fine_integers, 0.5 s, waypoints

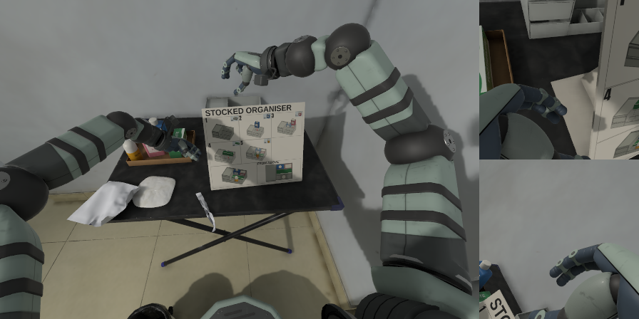R 616 -95 1115, 34 43 -83, 77 38 51, 40, tips 13 13 105, 20 66 105, 5 65 105, -8 34 55. L 609 39 867, -39 -68 -62, -87 6 49, 50, tips 13 -8 105, 20 -70 105, 6 -71 105, -8 -34 56. Base. Head -12 46. Camera 134 -17 1329, 67 -14 -73, -20 -98 0
61612,-9527,111478,14572,25399,8706,4014,1285,1275,10478,1976,6551,10516,543,6548,10549,-836,3390,5524,60912,3901,86721,17000,-14681,2025,5031,1290,-757,10456,2006,-7039,10508,553,-7057,10511,-829,-3387,5566,0,0,0,-2057,8090

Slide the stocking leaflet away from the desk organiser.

61617,-9564,111476,14571,25399,8701,4039,1283,1279,10482,1973,6557,10513,545,6536,10550,-838,3390,5534,60392,320,85737,17013,-14791,1934,3811,1296,-1393,10458,2005,-6331,10509,551,-6428,10515,-828,-3358,5491,-11,-2,3,-2031,8093
